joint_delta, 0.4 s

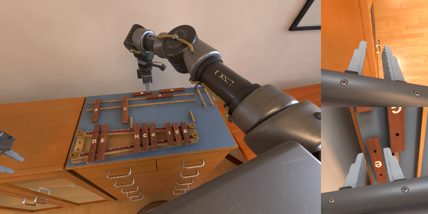R joints 94 0 -125 33 -73 31 49, 689 -189 1004, 0 0 -100, -98 22 0, 32. L joints 119 48 -126 123 -69 9 -144, 441 344 1065, 0 0 -100, -83 56 1, 28. Torso joints 829. Base. Camera 122 -29 1522, 60 -25 -76, -39 -92 0

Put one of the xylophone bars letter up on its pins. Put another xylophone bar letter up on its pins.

R468486477465525511498500 L500500500501500500501500 B500500500
